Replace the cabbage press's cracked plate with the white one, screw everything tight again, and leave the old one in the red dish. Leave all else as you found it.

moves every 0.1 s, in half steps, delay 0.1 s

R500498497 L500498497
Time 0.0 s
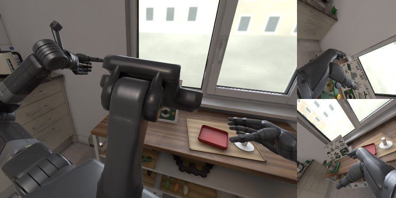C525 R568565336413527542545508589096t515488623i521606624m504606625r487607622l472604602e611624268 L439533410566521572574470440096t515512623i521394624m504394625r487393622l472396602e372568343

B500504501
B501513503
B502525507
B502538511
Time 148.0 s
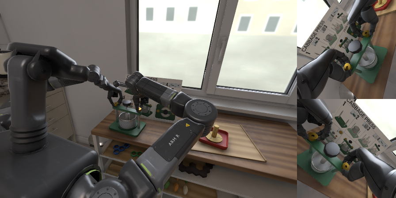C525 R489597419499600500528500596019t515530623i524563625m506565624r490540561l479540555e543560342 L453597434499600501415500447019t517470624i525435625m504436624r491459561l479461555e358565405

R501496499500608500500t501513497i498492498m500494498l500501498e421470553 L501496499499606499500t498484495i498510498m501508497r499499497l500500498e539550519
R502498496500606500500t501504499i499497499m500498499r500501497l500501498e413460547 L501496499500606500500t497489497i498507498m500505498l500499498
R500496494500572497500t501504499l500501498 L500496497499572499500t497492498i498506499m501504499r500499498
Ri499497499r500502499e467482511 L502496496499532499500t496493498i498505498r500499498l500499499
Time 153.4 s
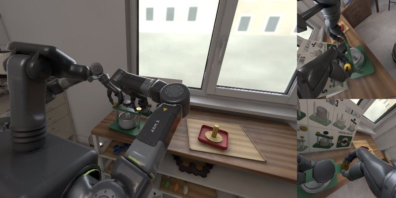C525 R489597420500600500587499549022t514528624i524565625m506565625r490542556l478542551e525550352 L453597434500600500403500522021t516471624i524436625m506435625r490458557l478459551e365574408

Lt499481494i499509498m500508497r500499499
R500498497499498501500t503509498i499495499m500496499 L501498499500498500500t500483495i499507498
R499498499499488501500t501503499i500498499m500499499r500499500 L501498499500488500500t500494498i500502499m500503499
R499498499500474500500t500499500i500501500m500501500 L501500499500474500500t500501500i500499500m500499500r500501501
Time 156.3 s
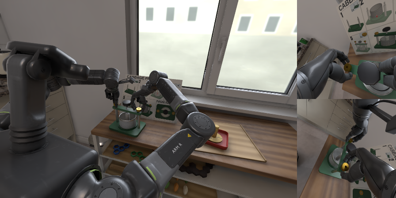C525 R489597419500600500414500550035t515522624i524572626m506572625r490540566l478539559e544574344 L453598434500600500531500405034t515478625i524428625m506429625r490460566l479461559e382553405

R500498497500504500500m500495500 L499496499500504500500
R500498497500506500500t500505500i500495500m500495500 L499496499500506500500t500495500i500505500m500505500
R499498499500508500500t500502500i499499500m500499500 L499498499501506499500t500497499i499502499m500501499
R499498499500534500500t502515496i499492498m499492497r500500499l501500499 L499498499500534500500t501487496i499506498m500505497r500499498l500500499
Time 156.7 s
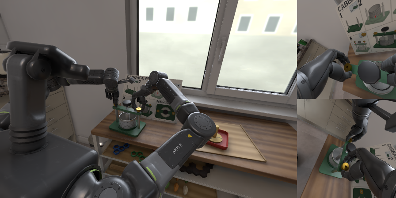C525 R489597419499600500415500553025t515526624i524566626m506567626r490540566l478539559e545574344 L453597434499600500528500404025t515473625i524433626m506433626r490460566l479461559e381553405

R499498499501572499500t503530489i498485495m499485494r500500497l501500497 L499498499500572500500t502479493i499509497m500508496r500500497l500500497e436512502
R499496499501598499500t504530488i498485495m499485494 L497496497500598500500t503473490i498512496m500512495r500500497l501500497
R499496499500604500500t503528490i497485495r500500497l501500497 L499494499500604497500t503467486i498516495m499514494r500500497
R499496499499604501500t503527490r500500497l500500498 L499496499499604499500t504463482i497520493m499517492r500500497l501499498e425540498
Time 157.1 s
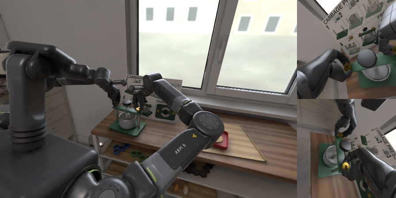C525 R489598419500600500451500587020t515530624i524564625m506565625r491540563l479539556e548570339 L453598433499600500479500402021t516470624i523434625m506434624r490460563l479461557e371555405

R499496499500606500500t502524491i498487496m500487495l500500498 L499494499499608499500t504463482r500500497l500500498
R499496499500608500500t502518494i499490497m500490496r500500497l500500498 L499494499501608499500t503466484i498518494m500515494r500500497l500500498
R501496499500608500500t501515496i499492498m500492497l500501498e445454540 L500494500500606497500t502469487i498517495m500514495r500499497l500500498
R500496497500606500500t501511497i499494498m500494498r499501497l500501498 L501494499501604499500t501473489i498514495m500511495l500499498
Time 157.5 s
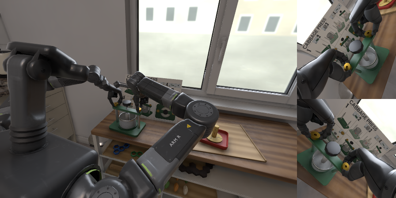C525 R489598419500600500523500597020t515529624i524564625m506565625r491540559l479539554e544561341 L453598434499600500418499443020t516469624i524434625m505435624r490460559l479461554e358564404

R500496497500606500500t501509498i499495499l500501498 L501494499500606500500t501477491i498512496m500509496r499499498l500499498e529552517
R500498497500608500500t501508498m500495499e413462550 L500494497500610500500t500482493i499510497m501507497
R500496497500584500500i499495499r500501499l500501499e426466535 L502494496499586499500t499485495i499509498m501506498r500499499l500499499
R500496494500542497500i499496499r500502499 L502494496499544499500
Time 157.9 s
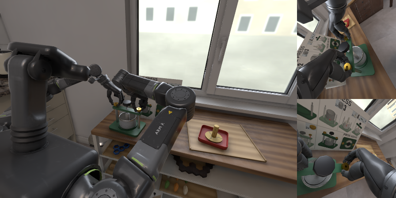C525 R489597420499600500583500556022t515528624i524564625m506566626r490541557l478541552e529553351 L453598434500600500401500513021t516470623i524433625m506434624r490459557l478459552e362573407

Rt501507498m500495498 Lt500480494i499512497m500509497r500498499l500499499
R502496496500500500500 Lt500479493
Lt501477492i498513496m500512496
Rt500505499i499497499m500497499 L502494496500496500500t501484495i498509497m500508497
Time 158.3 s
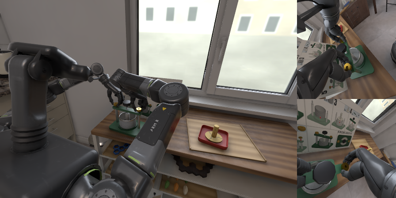C525 R489597420500600500588500547022t515528624i524564626m506566626r490542556l478541551e524550353 L453598434500600500403500524021t515470624i524434625m506434625r490457556l478458551e365574408

R499496496500488500500t500502500i500499500m500499500 L502494496500488500500t501495499i500503499m500502499
R499498496500470500500t500499500i500501500m500501500 L502494496501470501500t501501500i500499500m500499500
R502498496500436500500t500499500i500501500m500501500e547504468 L502494496501438501500t501501500i500498500m500499500
R502498496500408503500t500498500i500502500m500502500 L500496497500410500500t501501500i500497500m500498500
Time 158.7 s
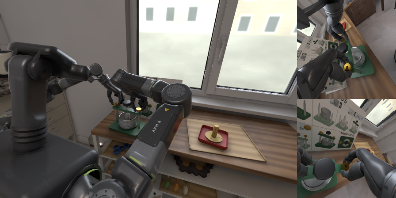C525 R489597420500600500581500559025t516527624i524566626m506567626r490542556l478541551e526551351 L453597434500600500400500509024t514473624i524433625m507433625r490457556l478458551e364574408

R502498496500394503500t500498500i500502500m500503500 L500498497500396500500t501501500i500497500m500498500
R501498499501394501500t500495500i500506500m500505500r500499502l500499501 L500498497500394500500t500505500i500496500m500496500r500501502l500501501
R501500499501394501500t500496500i500505499m500504499r500499504e560544459 L500498497500394500500m499496500r500503503l500501504e510454493
R501498499501392501500i500503499m500502499r500499503l501498505 L503498497501392499500m500498500r500502506l500501503
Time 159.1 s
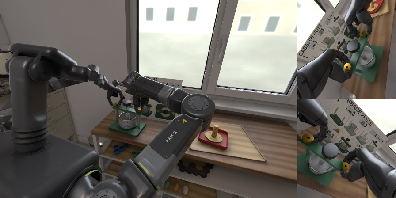C525 R489597419500600500521500598033t515523624i524571626m506571626r490542557l478541552e541556342 L453597434499600500419499441031t515476624i524429625m507429625r490458557l478459551e357568405

R501496499501392501500r500499506 L503496497501390499500r500501504l501501505
R501500499501394501500 L503500497500392500500e572460504
R501498501501396501500r500500504l500500502 L500498500500396500500r500500502l500500503
R500498500501396501500r500500502l500500502e483562537 L499498499500396500500r500500502l500500502
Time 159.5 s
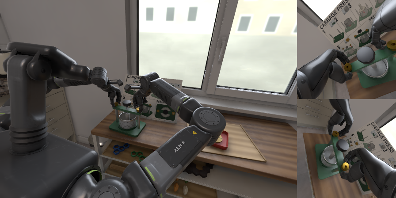C525 R489597419500600499449501586036t515522624i524572625m506572625r490540564l479539556e548565338 L453597434500600500481500402035t515478624i524428625m507428625r490460562l479460557e367559405

R497498497501410501500r500500502 L499498496499410501500r500500502e585468495
R497500497501446501500l500500502 L499498496500448503500r500500502
L499494496500480503500r500500502l501500501
Lr500500502
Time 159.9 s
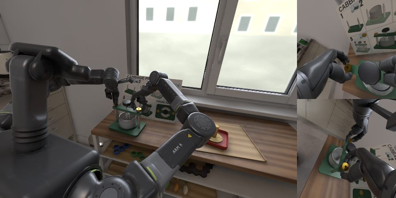C525 R489597420499600500413499550036t515522624i524572625m506572625r490540566l478539559e545574344 L453597434500600501531501405035t515478624i524428625m507428625r490460565l478460559e381553405

L499498499l500501501
Rt500502500m500499500 Lt500499500i500501500m500502500
R500498500500502500500t500505500i500496500m500496500 L499500499500504500500t500496500i500504500m500505500
R500498500500504500500m500496500
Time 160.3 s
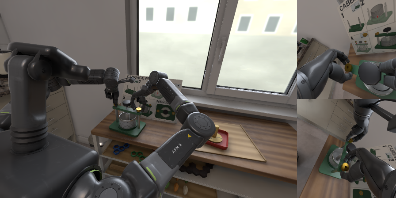C525 R489597419499600500413499550034t515523624i524572625m506572625r490540566l478539559e545574345 L453597434499600500531500405033t515477624i524429625m507429625r490460566l478461560e382553405

R500498497500506500500t500504500i500496500m500496500 L499498499500506500500t500496500i500504500m500505500
R500498497500508500500t500504500i500496500m500496500 L499498499500508500500t500496500i500504500m500504500
R500498497499538499500t500499500i500496500m500496500 L499498499499538499500t500496499i499502500m500502499
R499498499499576499500t500504499i499499500m500498499 L500498497499576499500t502477492i498510497m499511495r500500498l501499498e435518503
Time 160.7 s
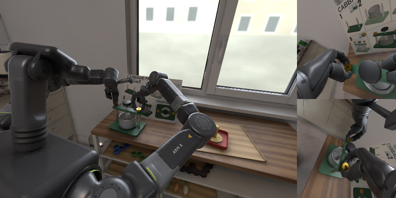C525 R489597419499600500416499555025t515527625i524567625m506567625r490540566l478539559e545574344 L453597434499600500526500403024t515473624i524433625m507434626r490460566l478461560e381553405

R497496497501600499500t502519494i498493498m500493497r500500498l501500498 L497498497500600500500t504463483i497518493m499519491r500500497
R497496497501604499500t503533487i498486495m499486494r500500497 L497498497501604499500t504459479i498520492m499521490r500500497l501500497
R497496500500604500500t506540481i498481493m499482491r500500497l501500497 L497496500501604499500t504461481m499522490r500500497l501500497e427538497
R497496500500606500500t506538482i498480493r500500497 L497496500499606499500t503463483i498518494m499521491r500500497
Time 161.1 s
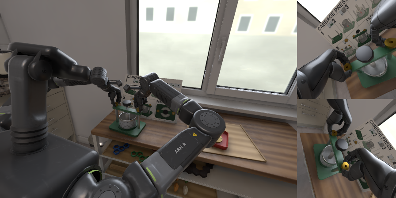C525 R490598419500600499469501595020t514530623i524566625m506565624r490540564l479539557e548567339 L453598433499600500459500409019t516469623i524436624m507435625r490460563l479461557e366559405

R497494500501606499500t506537483m500482492r500500497l501500498 L499496499500606500500t502468486i497515495m499517493r500500497l500500498
R497494500501606499500t506533485i497483494m499484493r500500497l500501498e443456541 L500498500499606499500t501473489i497512496m498515494r500500497l500500498
R497494500501604499500t506528489i497488496m499488496r500500497l500500498 L500498500499604499500t500481494i498508498m498511496l500500498
R499494501500606500500t507522493i497491498m499491497l500500498e421466553 L500498500501606499500t499487496i499505499m499508497r500499497l500499498e533554518
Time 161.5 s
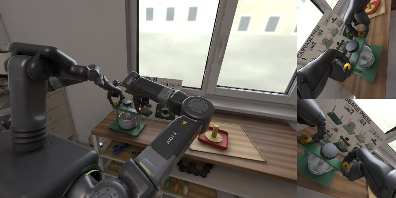C525 R489598419499600500541501591019t512530624i525564625m506564624r490540560l479540555e541558343 L453598434499600500408499460020t516470624i524435625m506435625r490460559l479460554e357567405

R500496500499610499500t506517495i498493498m500493498r500501497l500501498e410460553 L501498499501610499500t498490497i499504499m500506498l500499498
R500494500500580497500t505513497i499495499m500495499l500501498e425462534 L500498497499580499500t498491498i499503499
R500494500500540497500t504510498i499496499m500497499 L500498497499540499500t498489497i499504499m500507498r499499499l500499499
Rt504510498m500497499r499501499l500501499 Lt499485496i499506499m500509497
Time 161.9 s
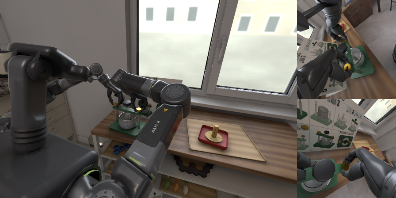C525 R489598419500600500587500549022t514528624i523565625m506564625r490541557l479540552e526551352 L453597434501600500402501522022t516471624i524435625m506434625r490459557l479459552e365575408

R501496499500502500500 Lt498487496m500508497r499499499l500499499
Rt504512497i500496499r500501499l500501499 Lr500499499
R499496499r500501499 Li500505498r500498499
R500496500500496500500t502508498i500497499m500498499 L501498499501498501500t499492498i500503499m500505498r500499500
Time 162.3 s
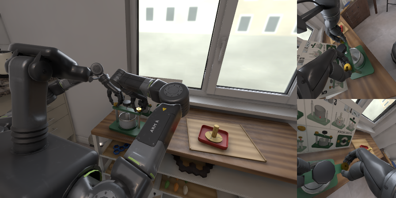C525 R489598419500600500588500548022t515528624i523565625m506564625r490542556l478542551e525550352 L453597434501600500403501523021t515471624i523435625m506434625r490458556l478458551e366575409

R500496500500486500500t500502500i499499500m500499500r499500500 L501498499501488501500t500498500i500501500m500501500r500501500
R500496500499468501500t500499500i499501500m500501500r500499501l500500501 L500498497501468501500t500501500i499499500m500499500
R500498500499434501500t500499500i500502500m500502500 L499498499500434500500t500501500i499498500m500499500r500501500
R500498497500406500500t500498500i500502500m500502500e571518456 L499498499500406500500t501501500i500497500m500498500
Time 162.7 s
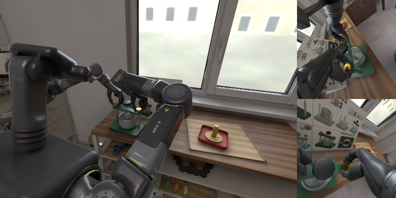C525 R489597420500600500580500560025t514526625i523566625m506565625r490542557l478542551e527550351 L453597434500600500400500508024t514473624i524434625m506433626r490458556l478458551e364575408

R502498496500394500500t500498500i500503500m500502500 L500498497500394500500t501502500i500498500m500498500
R500496494501394501500t500495500i500505500m500505500r500500502l500500501 L502496496501394499500t500505500i500496500m500496500r500501502l500501502
R502500496501392501500t500496500i500503500r500500504l501497503e563548459 L503498497500392500500r500501503l500501503
R501500499501390501500t500498500i501502500r500499503l501499503 L503496497500390500500r500501507l501503504
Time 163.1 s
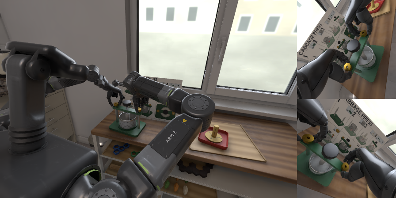C525 R489597419500600500519500598033t514522625i523571625m506570625r490541558l478541552e541556342 L453598434500600500420500440032t515476624i524429625m506429626r490459557l478459552e358569405

R501498499500392500500r500499506 L503496497500392500500l501501505e558456504
R501498499499394501500m501501500l501498503 L500498497501394499500
R500496500500396503500r500500504l501498503 L499498499500394500500r500500502l500500503
R499496499500394503500t501500500r500500502e480560537 L500498497500394500500r500500502e593460498
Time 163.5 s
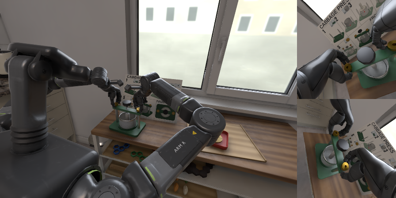C525 R489597420501600499447501585035t514521625i524572625m506572625r490540564l479539556e548566339 L453598434501600500483500402035t515478624i524428625m506428626r490460563l479460557e367561406

R497498497501412501500l500500502 L500496497500414503500r500500502l500500502e580452489
R497500497501450501500 L499494496500452503500
L497496497499484501500r500500501
Rl500501501
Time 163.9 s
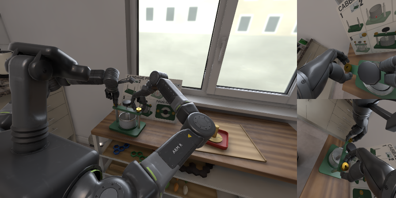C525 R489598420499600500413499550036t515521625i524572625m507572625r490540566l479538559e545574345 L453598434500600500531500405035t515478624i524428625m506428626r490460566l478461559e381553405

hold
Rt500503500i500498500m500498500 Lt500498500i500502500m500503500
R501498499500502500500t500506500i500495500m500495500 L500500497500502500500t500496500i500505500m500506500
R500498497500504500500t500506500m500495500 L500500497500504500500t500496500i500505500
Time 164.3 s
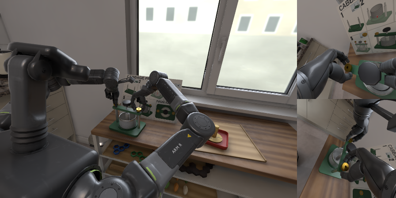C525 R489598420499600500413500550033t515523625i524571625m507571625r490540566l479539559e544574345 L453597434500600500531500405032t515477624i524429625m506430626r490460566l478460559e382553405

R499498499501506499500t500505500i500495500m500495500 L499498499500506500500t500496500i500505500m500504500
R499498499501510499500t500505499i499498500m500498500 L499496499500510500500t500496500i500504500
R499498499500542500500t501517495i499493498m499493497r500501498l500500498 L499498499500542500500t501495499i500503499m500504498
R499498499500580500500t502527490i498489496m499489495r500500497 L499498499500580500500t502482495i499509497m500510496r500500498l501500498e432518503
